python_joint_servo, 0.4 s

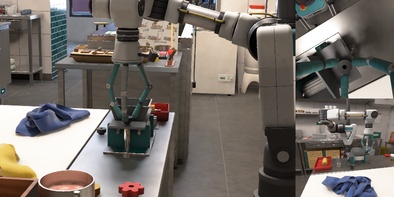R joints 111 6 -91 92 -76 90 -132, 425 143 960, 0 0 -100, 80 61 0, 29, tips 0 -21 199, 18 11 199, -18 10 199. Torso joints 266. Base. Camera 83 1391 1309, 22 -95 -23, -97 -23 2
arm.servo_j([1.929, 0.113, -1.594, 1.614, -1.332, 1.563, -2.295])
arm.gripper.move(0.029)
arm.move_thumb(0.000, -0.021, 0.199)
arm.move_index(0.018, 0.011, 0.199)
arm.move_middle(-0.018, 0.010, 0.199)
torso.move(0.266)
base.move(0.000, 0.000, 0.000)

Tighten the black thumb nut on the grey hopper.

arm.servo_j([1.944, 0.111, -1.580, 1.604, -1.318, 1.580, -2.300])
arm.gripper.move(0.034)
arm.move_thumb(0.000, -0.023, 0.199)
arm.move_index(0.021, 0.012, 0.200)
arm.move_middle(-0.020, 0.012, 0.200)
